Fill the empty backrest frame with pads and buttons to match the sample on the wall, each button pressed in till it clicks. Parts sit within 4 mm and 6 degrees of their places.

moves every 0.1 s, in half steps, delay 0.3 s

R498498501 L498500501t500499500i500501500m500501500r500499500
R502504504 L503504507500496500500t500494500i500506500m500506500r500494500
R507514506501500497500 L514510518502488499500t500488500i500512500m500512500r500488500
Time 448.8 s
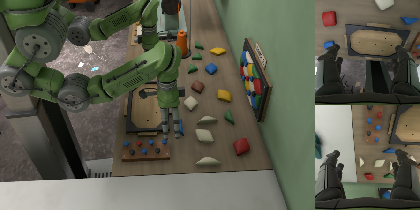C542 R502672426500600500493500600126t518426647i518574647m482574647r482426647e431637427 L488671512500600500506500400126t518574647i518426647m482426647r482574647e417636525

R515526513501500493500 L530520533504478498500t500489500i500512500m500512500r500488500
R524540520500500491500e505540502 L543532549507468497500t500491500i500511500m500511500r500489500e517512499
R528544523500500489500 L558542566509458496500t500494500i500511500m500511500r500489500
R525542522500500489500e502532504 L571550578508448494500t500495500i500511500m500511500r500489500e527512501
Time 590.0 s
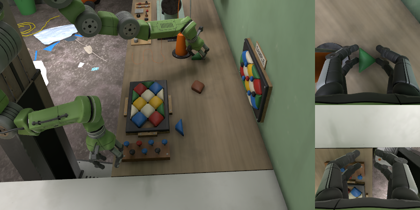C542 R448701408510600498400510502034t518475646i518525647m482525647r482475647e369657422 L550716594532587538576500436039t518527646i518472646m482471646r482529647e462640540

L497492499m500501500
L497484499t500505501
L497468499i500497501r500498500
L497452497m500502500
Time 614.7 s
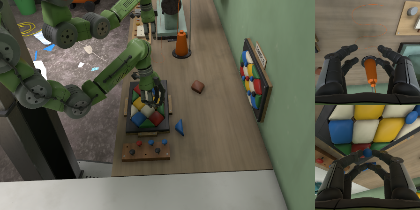C542 R490702481519597485560500580017t518484647i518517646m482506643r482493643e420660443 L486686600507599507501492600047t518531646i518469647m482469646r482531646e430638539

R506506508
R502512504
R496518500
R497518497502500499500
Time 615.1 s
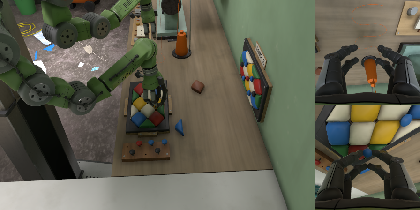C542 R492703484512599488560502580017t518484647i518517646m482506643r482493643e424657445 L486686600507599507501492600047t518531646i518469647m482469646r482531646e430638539

R497520499
R499518498
R499512498
R499508498
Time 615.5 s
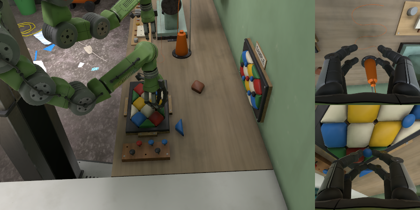C542 R492707484512599489560502580017t518484647i518517646m482506643r482493643e424658445 L486686600507599507501492600047t518531646i518469647m482469646r482531646e430638539

R497508499
hold
hold
hold
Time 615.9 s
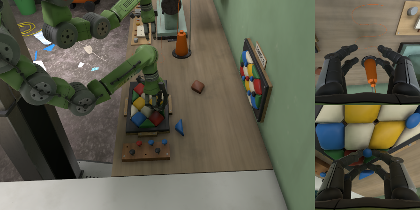C542 R492710484512599489560502580017t518484647i518517646m482506643r482493643e424658444 L486686600507599507501492600047t518531646i518469647m482469646r482531646e430638539

hold
R498494496
R497482497
R493462494498500496500
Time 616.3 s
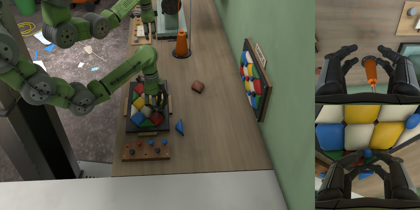C542 R492710484512599489560502580017t518484647i518517646m482506643r482493643e424658444 L486686600507599507501492600047t518531646i518469647m482469646r482531646e430638539

R490452487496500491500
R487466486496500491500
R488486488497500493500
R491496491498500495500
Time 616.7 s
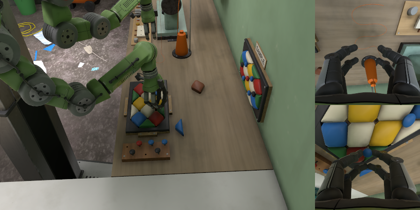C542 R492704483514598488560501580017t518484647i518517646m482506643r482493643e423658444 L486686600507599507501493600047t518531646i518469647m482469646r482531646e430638539

hold
R497500499497500499500
hold
hold
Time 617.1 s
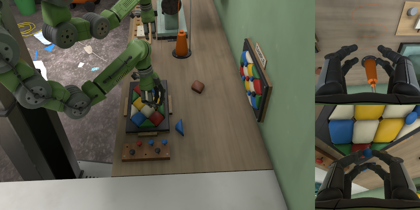C542 R490701481519597486560499580017t518484647i518517646m482506643r482493643e420660443 L486686600507599507501492600047t518531646i518469647m482469646r482531646e430638539

hold
R504500505505500511500
R512504512508500518500
R512506512506500513500
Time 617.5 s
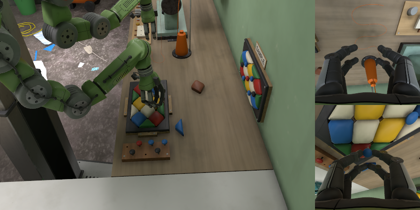C542 R490702481520597485560500580017t518484647i518517646m482506643r482493643e419660443 L486686600507599507501492600047t518531646i518469647m482469646r482531646e430638539

R505508507
R499512503
R497516499
R497518497t500510496i500487496
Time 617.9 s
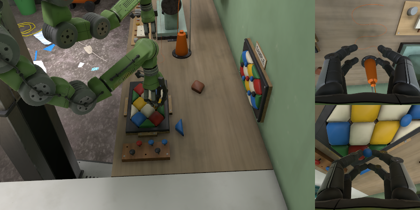C542 R492703484511599489560503580017t518484647i518517646m482506643r482493643e425657445 L486686600507599507501492600047t518531646i518469647m482469646r482531646e430638539

R497518499
R499516498
R499514498
R497512499
